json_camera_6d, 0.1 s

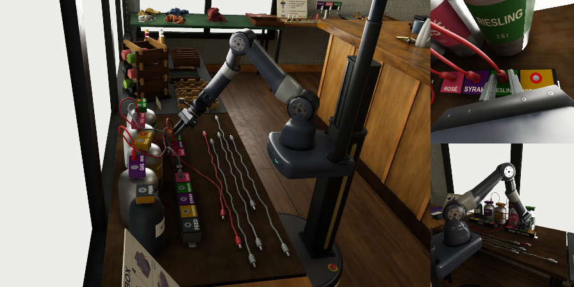R -194 -49 1738, -68 73 7, -42 -47 78, 28. Base. Camera 891, 6 -87 -49
{"arm": {"position": [-0.194, -0.049, 1.738], "rotation": [-0.601, -0.498, -0.626, -0.423, -0.466, 0.777], "gripper": 0.028}, "base": [0.000, 0.000, 0.000]}

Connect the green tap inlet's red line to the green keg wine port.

{"arm": {"position": [-0.186, -0.057, 1.737], "rotation": [-0.600, -0.499, -0.626, -0.424, -0.465, 0.777], "gripper": 0.028}, "base": [0.000, 0.000, 0.000]}
